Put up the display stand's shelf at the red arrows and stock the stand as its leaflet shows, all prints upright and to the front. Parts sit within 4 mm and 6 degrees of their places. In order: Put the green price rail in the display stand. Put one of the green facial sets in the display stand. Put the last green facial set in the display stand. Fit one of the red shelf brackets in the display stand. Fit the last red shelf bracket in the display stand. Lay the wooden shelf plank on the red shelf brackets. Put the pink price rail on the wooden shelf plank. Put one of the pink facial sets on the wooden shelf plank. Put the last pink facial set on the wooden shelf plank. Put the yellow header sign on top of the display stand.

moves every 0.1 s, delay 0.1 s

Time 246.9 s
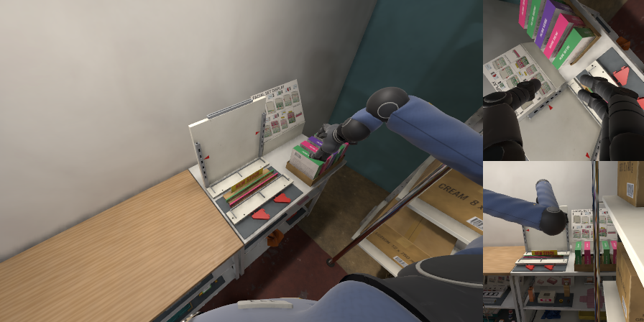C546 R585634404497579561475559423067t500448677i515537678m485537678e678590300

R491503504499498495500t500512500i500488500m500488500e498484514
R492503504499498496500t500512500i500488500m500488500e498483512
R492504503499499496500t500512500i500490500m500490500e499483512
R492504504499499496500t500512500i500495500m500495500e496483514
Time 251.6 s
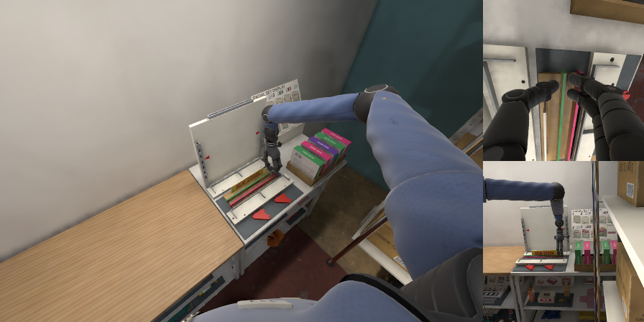C546 R546707433510599487560483422015t500480677i515518678m485518678e604569375

R500507498t500505500i500495500m500495500
R501504498502500501500t500505500i500495500m500495500
R500501498503500502500t500505500i500495500m500495500
Rt500501499i500499499m500499499
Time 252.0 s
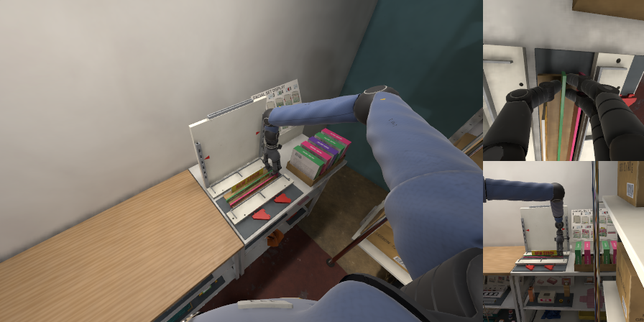C546 R546711433509599489560486422004t500486677i515513679m485513679e604570375

Rt500509496i500493497m500493497
R499499498t500517491i500486493m500486493
Rt500523488i500482492m500482492
Ri500482492
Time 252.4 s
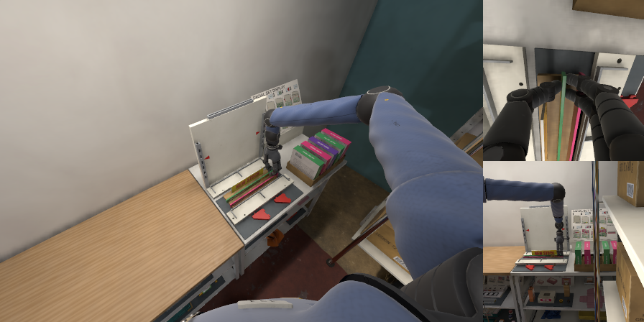C546 R546711432508599490561487421002t500487676i515512678m485511678e606570374

hold
hold
R500498499500500501500
R500497499499500502500
R500495499498500503500
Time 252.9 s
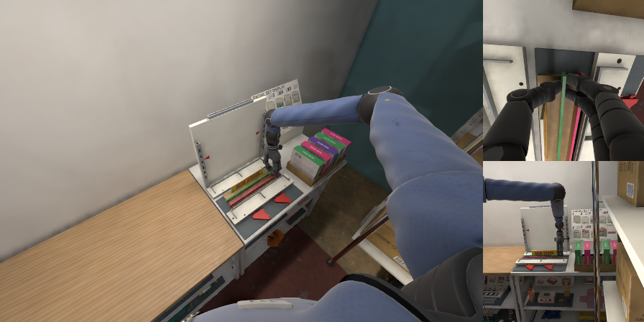C546 R547711432507599490561488421001t500488676i515511678m485511678e606570374

R500494500497500503500
R500491500498500503500
R499488499498500503500
R500480498499500502500
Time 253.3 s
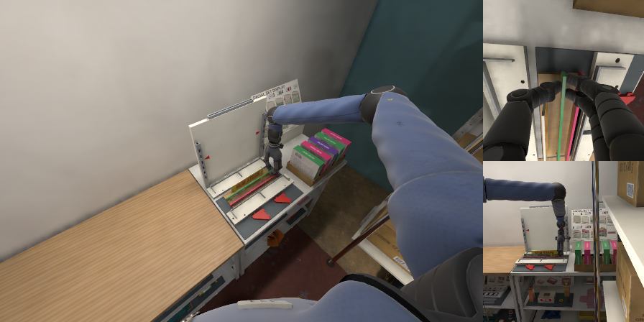C546 R547708432503599486561488422001t500488676i515511678m485511678e608570373

R499473498501500502500
R499467498502500502500
R500466497503500503500
R500471498
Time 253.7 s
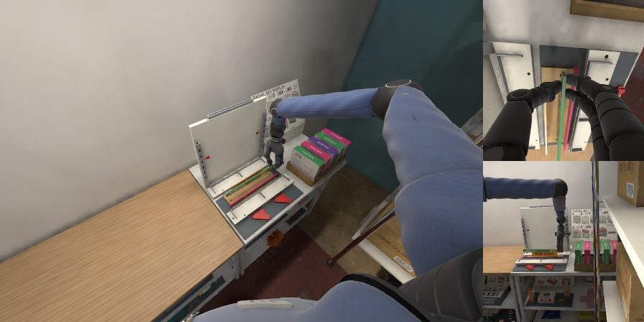C546 R547697432500599489562491422001t500488676i515511678m485511678e614564372

R500478499501500502500
R498489499501500501500
R499496499
hold
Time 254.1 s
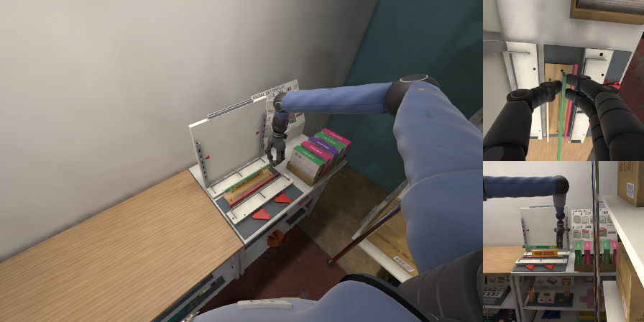C546 R546690432497600491562495421001t500488676i515511678m485511678e619560369

hold
R496497503
R491496510
R482495520501500500500
